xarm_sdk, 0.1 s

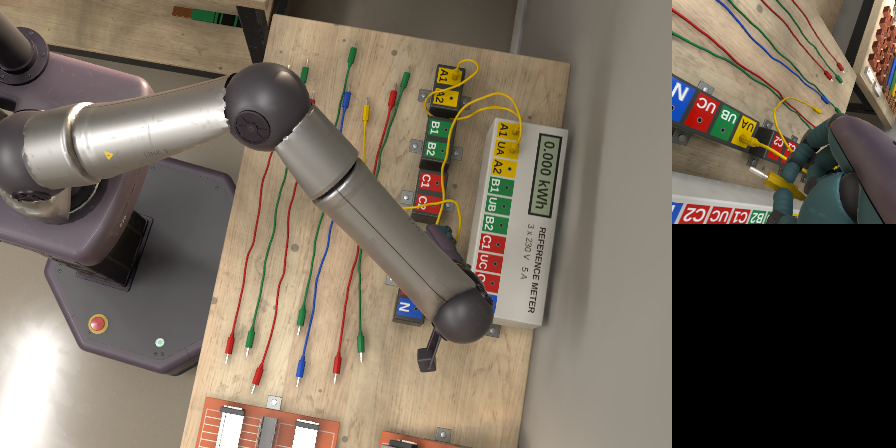R 633 63 177, 43 40 -81, -89 31 -33, 0, tips 18 37 105, 19 56 108, 7 45 63, -10 43 55, -22 41 51. Base. Camera 540 -175 1435, -7 19 -98, 96 28 -2
arm.set_servo_cartesian([633.1, 62.7, 177.2, -158.1, 29.1, -97.8])
arm.set_gripper_position(0)
arm.move_thumb(17.9, 36.8, 105.4)
arm.move_index(18.6, 55.9, 107.8)
arm.move_middle(6.6, 45.2, 62.8)
arm.move_ring(-10.2, 43.3, 55.5)
arm.move_little(-21.9, 41.4, 50.7)
base.move(0.0, 0.0, 0.0)

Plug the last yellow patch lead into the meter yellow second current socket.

arm.set_servo_cartesian([660.2, 145.0, 193.0, -158.8, 51.4, -105.4])
arm.move_thumb(21.6, 60.7, 87.4)
arm.move_index(24.9, 31.9, 87.7)
arm.move_middle(6.6, 45.3, 62.8)
arm.move_ring(-10.3, 43.6, 55.2)
arm.move_little(-21.1, 40.6, 51.3)
base.move(-0.1, 0.0, 0.0)
